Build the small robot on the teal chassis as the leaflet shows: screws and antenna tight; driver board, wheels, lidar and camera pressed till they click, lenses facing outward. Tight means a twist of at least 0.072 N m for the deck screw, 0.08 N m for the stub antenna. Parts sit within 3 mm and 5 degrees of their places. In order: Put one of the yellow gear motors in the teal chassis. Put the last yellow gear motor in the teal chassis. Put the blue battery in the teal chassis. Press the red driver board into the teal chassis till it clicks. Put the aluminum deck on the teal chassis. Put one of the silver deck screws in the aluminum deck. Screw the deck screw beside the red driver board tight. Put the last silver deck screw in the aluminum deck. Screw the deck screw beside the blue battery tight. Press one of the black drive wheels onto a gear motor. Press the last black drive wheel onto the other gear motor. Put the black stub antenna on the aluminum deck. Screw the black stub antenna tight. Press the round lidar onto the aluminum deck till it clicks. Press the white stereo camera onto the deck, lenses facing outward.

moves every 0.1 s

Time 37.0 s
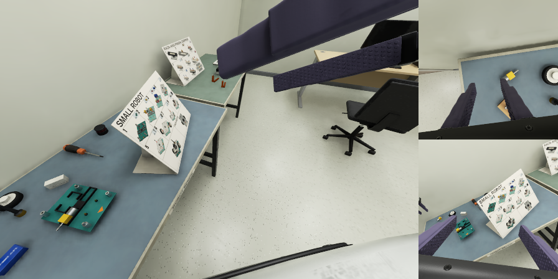C546 R516516293426550545566540564128e624525283 L302592248478597507542504591050e370535191

L506520518507538499500e503504493
L505522518508538501500e502505495
L505524518509537503500e502503496
L505525518509536504500e501502499
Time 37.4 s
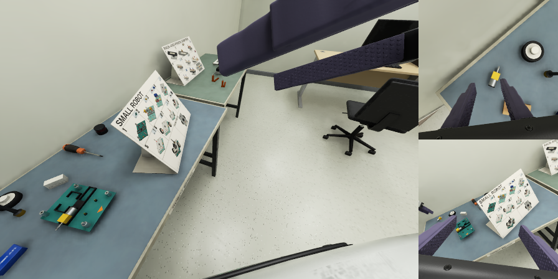C546 R516515293426550545566540564128e624524284 L304602257487595528584496553050e371536189

L505526516509533505500
L504527514509529505500
L503524510506519504500
L501520506504510503500
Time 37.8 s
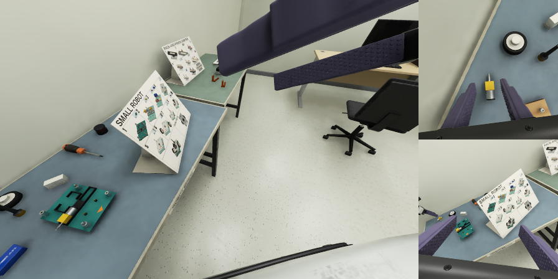C546 R516515293426550545566540564128e624524284 L306612262495591542599498517050e370537192

L501511503
L500503501
hold
hold
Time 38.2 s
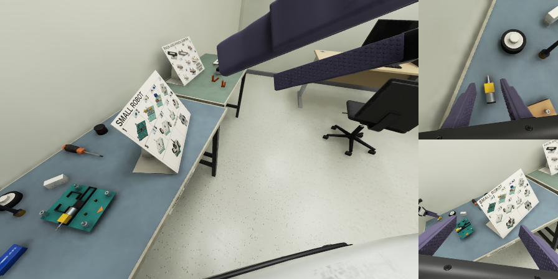C546 R516515293426550545566540564128e624524284 L306616263495590544599500511050e370537193

L500505500
L500510501
L500515502499500500500
L500516502
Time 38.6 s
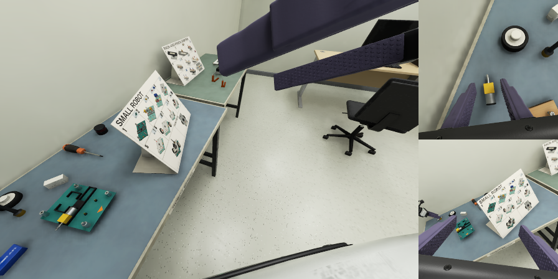C546 R516515293426550545566540564128e624524284 L306620264495590544599500511050e369537195

L500514502
L500510501
L500505500
hold
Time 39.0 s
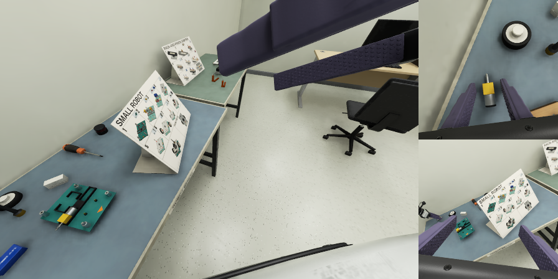C546 R516515293426550545566540564128e624524284 L306624264495590543599500511050e369537197

hold
hold
hold
L500500501
L501500501
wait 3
L500500500500500500460
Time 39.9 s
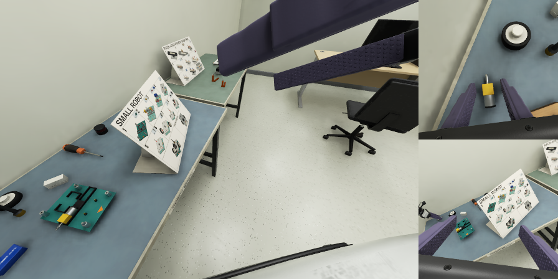C546 R516515293426550545566540564128e624524284 L306624265495590543599500511050e369537197

L500500500500500500460
L500500500500500500460
L500500500500500500460
hold
hold
